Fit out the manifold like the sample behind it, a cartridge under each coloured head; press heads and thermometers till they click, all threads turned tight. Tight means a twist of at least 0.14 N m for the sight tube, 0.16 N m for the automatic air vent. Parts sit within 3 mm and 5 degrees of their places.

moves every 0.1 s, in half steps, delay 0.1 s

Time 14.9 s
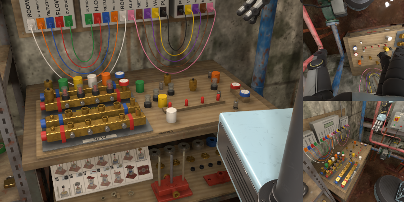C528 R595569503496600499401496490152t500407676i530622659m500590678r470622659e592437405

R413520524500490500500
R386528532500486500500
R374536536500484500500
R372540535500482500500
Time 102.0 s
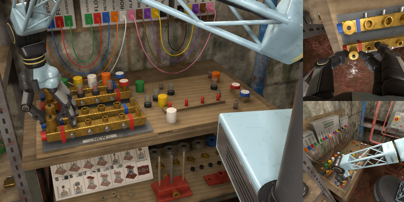C528 R417634467506600501600494507025t500475676i530590679m500523677r470590679e476507387

R503498497500550500500i500500499m500468486r500501499
R503498497500556500500i500495503r500495503
R503498497499556502500i500495502r500495503
R503498497499556502500i500494503r500495502
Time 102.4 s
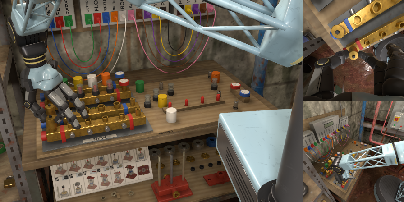C528 R417634467506600499595494469024t500475675i530601673m500523676r470602673e475509385

R501498496498552499500e493514491
R500498496498546499500
R501498496500528500500i500497501r500497501
hold
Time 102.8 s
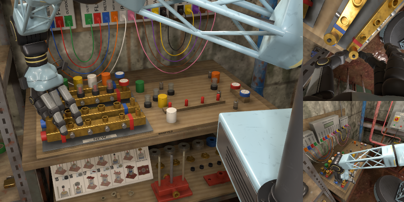C528 R417634467505600497578494438024t500475675i530596676m500523677r470598675e473512384

hold
R501498498t500517494m500476491
Rt500506498m500492497r500501500
Rt500499500i500501500m500499500
Rm500501500
R503496499t500499500
R503494499
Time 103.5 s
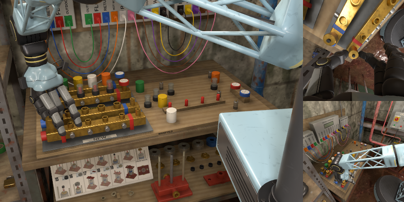C528 R417633466505600497578495437028t500473676i530595676m500525677r470597675e473512384

R503488499t500498500m500502500
R502478501t500497499m500503499
R507470503500498500500t500497499
R515470506500494500500t500497499i500505497m500501500r500505497
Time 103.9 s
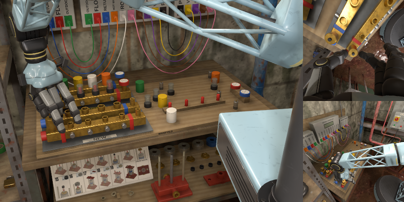C528 R417630466504600497578495437032t500471676i530595676m500526677r470597675e474510383

R536482518500482500500t500498500i500517491m500501501r500516491
R559494530500468500500i500517490m500502501r500519489
R586498543498456499500i500516490r500519488e525462525
R606498553500444500500i500513490m500501501r500513490
